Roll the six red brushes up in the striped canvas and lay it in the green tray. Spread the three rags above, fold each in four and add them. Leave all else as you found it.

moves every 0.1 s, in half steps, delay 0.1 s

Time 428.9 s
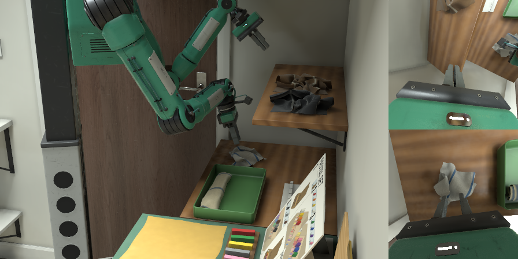C520 R537687713529596496487500401030e482634630 L565602727565574484427567514004e471633740

R496482461501472502500e516496443
R497484458501472502500e516494440
R495484459499472503500
R495486459500472504500
R494486462500472504500
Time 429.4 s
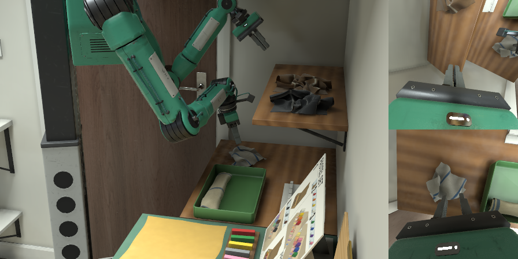C520 R537683703527596503513500401030e485633614 L565602727565574484427567514004e471633740

R495488466499478503500
R496490477500484500500
R498494488500492500500
hold
hold
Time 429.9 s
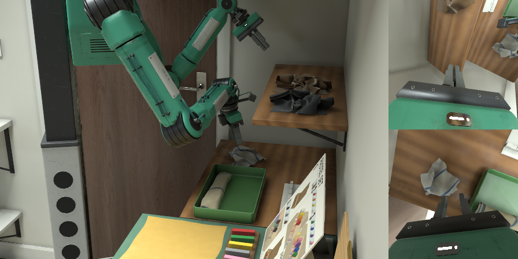C520 R536681697525597507528500404030e486632607 L565602727565574484427567514004e471633740

hold
hold
hold
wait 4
Le502500512
Le504498539
